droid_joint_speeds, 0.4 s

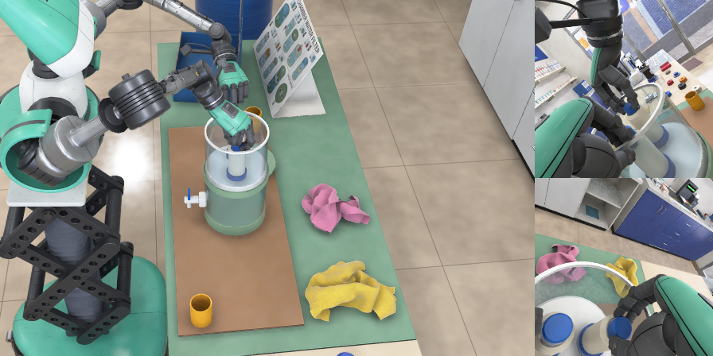R joints 138 12 -126 110 91 -72 119, 457 -28 328, 1 1 -100, 87 -50 0, 21, tips 15 29 124, 24 64 125, 5 65 125, -11 43 56, -22 41 51. L joints 92 67 -94 110 145 -41 -66, 445 92 327, 8 -47 -88, -16 87 -48, 0, tips 15 -41 123, 24 -52 125, 7 -53 125, -10 -43 56, -22 -42 51. Torso joints 319. Base. Camera 347 -1291 1536, 11 68 -72, 99 -10 5

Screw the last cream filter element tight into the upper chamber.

[0.00, 0.01, 0.00, 0.01, -0.03, 0.02, -0.02, 0.92, -0.011, -0.065, 0.024, 0.007, 0.034, 0.012, 0.000, 0.034, 0.013, 0.000, 0.000, 0.000, 0.000, 0.000, 0.000, 0.00, 0.00, 0.00, 0.00, 0.00, 0.00, 0.00, 1.00, 0.000, 0.000, 0.000, 0.000, -0.003, 0.002, 0.000, 0.000, 0.000, 0.000, 0.000, 0.000, 0.000, 0.000, 0.000, 0.000, 0.000, 0.000, 0.000]
